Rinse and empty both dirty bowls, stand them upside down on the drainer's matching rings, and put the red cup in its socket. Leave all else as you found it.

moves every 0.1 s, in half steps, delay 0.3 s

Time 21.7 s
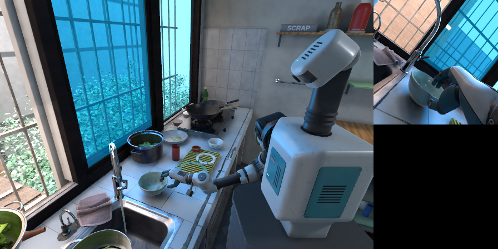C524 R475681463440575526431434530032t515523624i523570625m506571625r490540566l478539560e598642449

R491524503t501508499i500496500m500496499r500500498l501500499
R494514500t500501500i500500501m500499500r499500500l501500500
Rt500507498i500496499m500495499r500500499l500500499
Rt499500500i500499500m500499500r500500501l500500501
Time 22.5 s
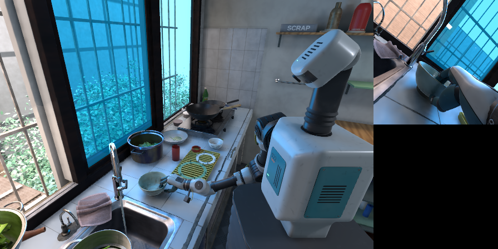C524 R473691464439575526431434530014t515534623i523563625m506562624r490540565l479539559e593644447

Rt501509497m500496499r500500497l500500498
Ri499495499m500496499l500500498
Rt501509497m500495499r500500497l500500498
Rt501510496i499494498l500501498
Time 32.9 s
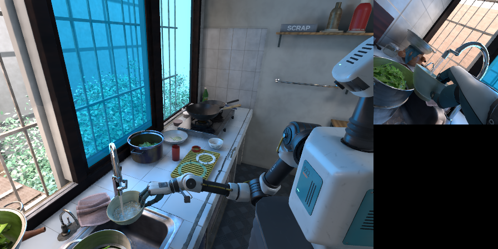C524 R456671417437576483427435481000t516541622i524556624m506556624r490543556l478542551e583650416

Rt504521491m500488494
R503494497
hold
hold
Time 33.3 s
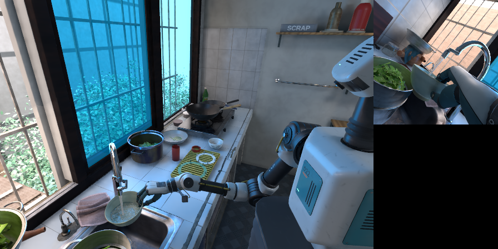C524 R454671417437576483427435481000t515541622i524555624m506557625r490543556l478542551e580650415

Rt504522490i498491497m498487492
hold
R504492498
hold
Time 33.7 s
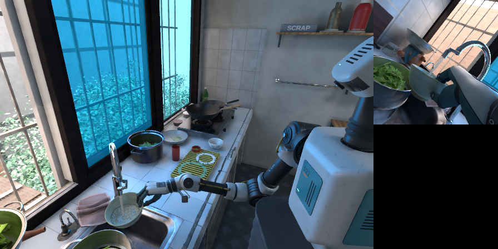C524 R454671417437576484427435481000t515541623i524555624m507557625r490543556l478542551e580650415

R505492498
Rt506522490
hold
hold
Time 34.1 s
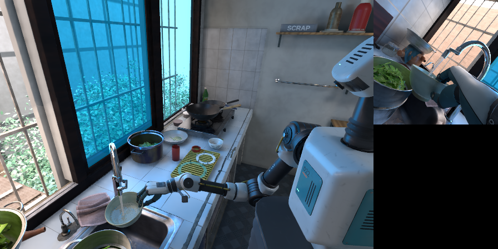C524 R454671417437576484427435481000t515541623i524555624m506557625r490543556l478542551e580650415

hold
R498490496
R495488494498500505500
R493490490
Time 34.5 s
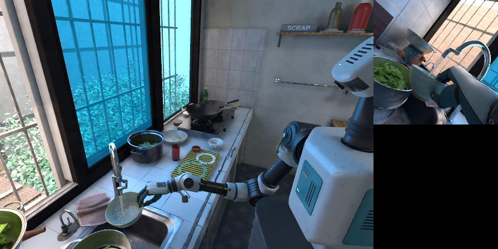C524 R455671417437576484427435481000t515541623i524555624m506557625r490543556l478542551e581650415

R494492487t507522490
R496492486
R498490486
R500490485
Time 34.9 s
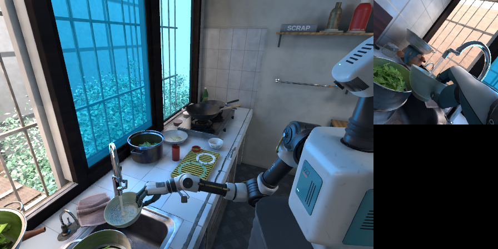C524 R453671416436575483427434481000t515541623i524555624m506557625r490543556l478542551e580650414

R505490487
R515494495
R531498506
R547504516
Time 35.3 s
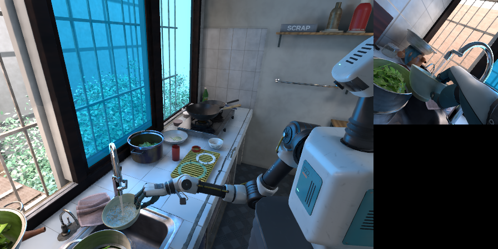C524 R452671414436575483427434481000t515541623i524555624m506557625r490543556l478542551e578650412

R558506522
R565510523498498505500
R566508525t508523490m499486492
R566508525
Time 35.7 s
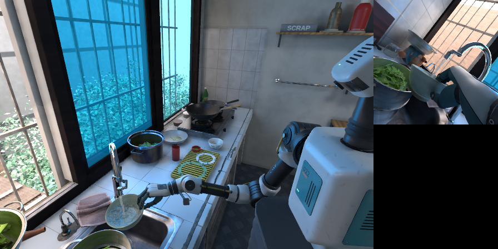C524 R457672415436575484427434481001t515541623i524555624m506557625r490543556l478542551e583651414

R565508523
R563508522501500497500
R557506518501500488500
R537500509503500479500
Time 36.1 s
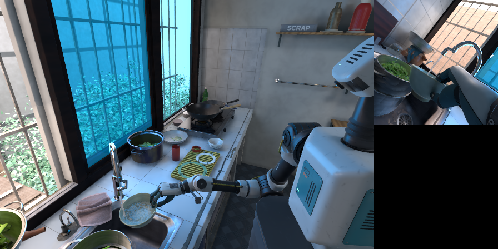C524 R470675420436575483428433481001t515540623i524555624m505557625r490543556l478542551e596649423

R519494502507500473500t507524489m501489493
R504488498509500472500
R498486496509500472500
R497482497507500473500
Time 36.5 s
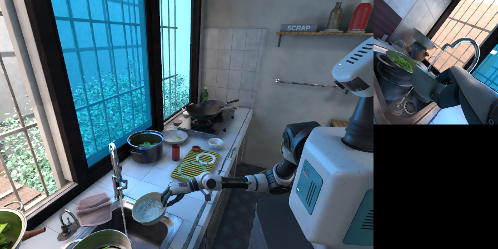C524 R481678425443580484422441480001t517539623i524555624m504555624r490543556l478542551e605645429

R497480497506500475500
R495476498505500478500
R494472496505500478500
R494470496505500478500
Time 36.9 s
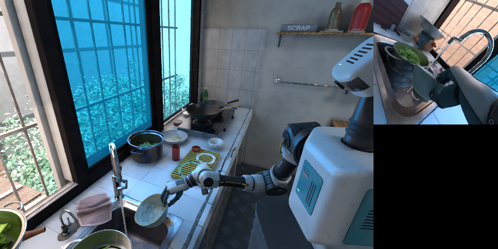C524 R481677425462592489411460476001t518539623i524556624m506555624r490543556l478542551e600647427

R493470494506500480500
R493472494506500480500
R494472496506500480500t503524489
R494472496506500480500
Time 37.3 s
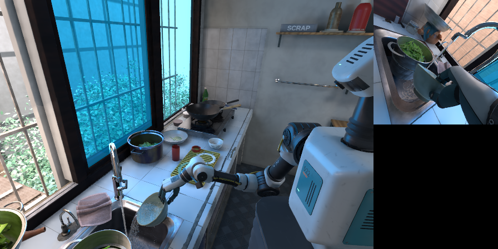C524 R481674425479597493406478475000t519540623i524556624m506555624r490543556l478542551e591647426

R494472496506500480500
R493474494506500480500
R494476496506500480500
R494478496505500482500
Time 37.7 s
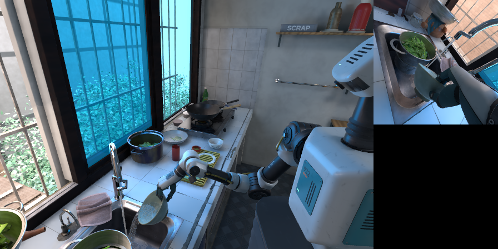C524 R480669425494600498403494475000t519541623i524556625m506555624r490543556l478542551e580647422

R496480495505500482500
R498484496t502522489
hold
hold
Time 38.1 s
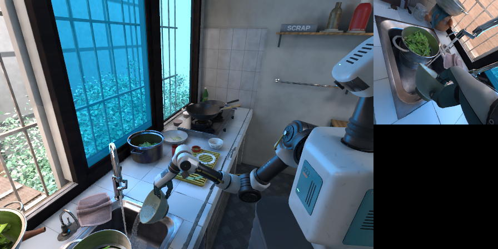C524 R479666424509600502404509475000t519541623i524556625m506555624r490543556l478542551e569646418

R502494499500500500500
hold
R501494497
hold
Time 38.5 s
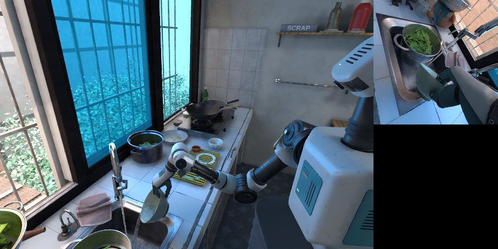C524 R479665424514599503404514475000t519542623i524556625m506555624r490543556l478542551e566645416

R501494493497504499500t501521490
R501494488494510496500
R500494485491516495500
R500494485488518497500
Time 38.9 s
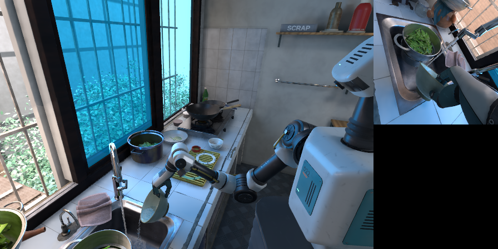C524 R479665424515599503404515475000t519542623i524556625m506555624r490543556l478542551e565645416

R499496483486518498500
R501496482485518496500
R501496482483520497500
R499494483483520497500
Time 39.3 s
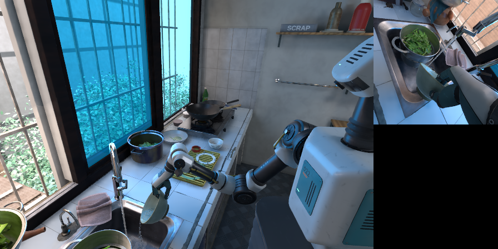C524 R478665422518598496403517483000t519542623i524556625m506554624r490543556l478542551e564645414

R499494483483520497500t500521490m499491495
R501494482483520497500
R501494482483522497500
R501494482483524497500
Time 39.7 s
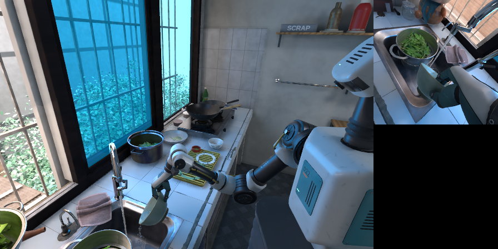C524 R478665418519597482402518494000t519542623i524557625m506554623r490543556l478542551e564645415

R499494483483524497500
R499496483480524496500
R501496482480524496500
R501496482480524496500
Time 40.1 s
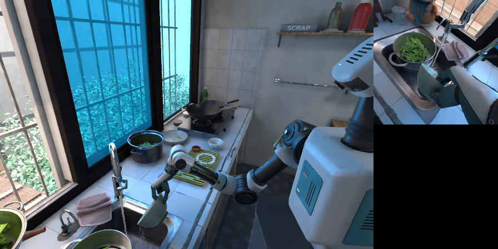C524 R478665414518592467403522508000t518542623i524557625m505554623r490543556l478542551e566645414

R501494482479526497500
R500494480478526495500t499521490m500493496
R501494482478528495500
R501494482478528495500
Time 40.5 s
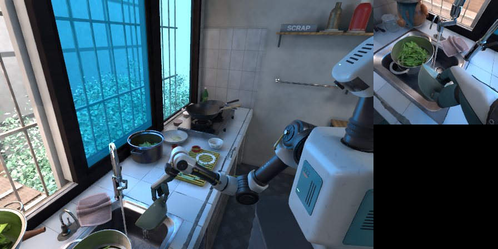C524 R477665411515587453406527520000t518542623i524557625m505554623r490543556l478542551e567646415

R501492484476530496500
R500492487473532495500
R502490490473534495500i497488495m501493497
R505490491473536493500
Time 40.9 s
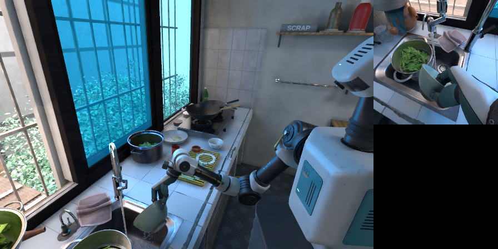C524 R477664407508578438412534532000t518542623i524557625m505554623r490543556l478542551e570647415

R505488491470538492500
R504488489465542492500
R505488491464544492500
R507486492462548493500t498521490i498487495m499495498
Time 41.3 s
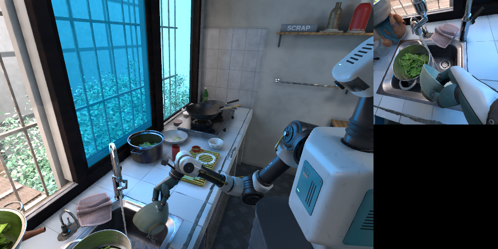C524 R476663404495566425423545545000t518542623i523557625m506553623r490543556l478542551e574648416

R508484494457550493500
R509482496453552493500
R510482498449556495500
R511482495449558495500
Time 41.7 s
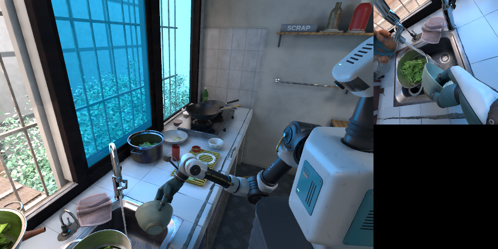C524 R476661403474546415441562552000t518542623i523558625m507553623r490543556l478542551e581649418

R514480496445560494500
R514480498441558496500
R517484503439554501500
R516488506441550505500
